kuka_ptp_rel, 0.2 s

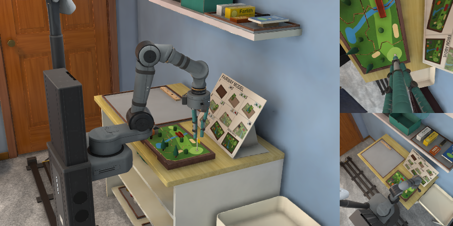R joints 3 12 1 120 -19 70 -150, 467 -72 114, 0 0 -100, 90 44 0, 22. Torso joints 572. Base. Camera -477 -1581 975, 43 81 -39, 88 -47 0

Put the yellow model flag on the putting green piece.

PTP_REL {A1 0.37, A2 -0.61, A3 -1.99, A4 -1.88, A5 -1.56, A6 4.43, A7 -1.26}
GRIP(59.9)
